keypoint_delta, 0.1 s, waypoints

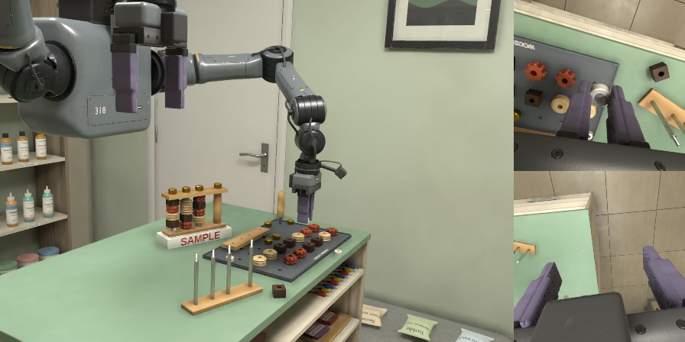R -139 48 674, 0 100 0, -43 0 -90, 94. L 145 387 1285, 0 100 0, -44 0 -90, 22. Base. Camera 563, 1 20 98, 100 -4 0

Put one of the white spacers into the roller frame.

R500500500 L401500425517501517482501482 B501500500
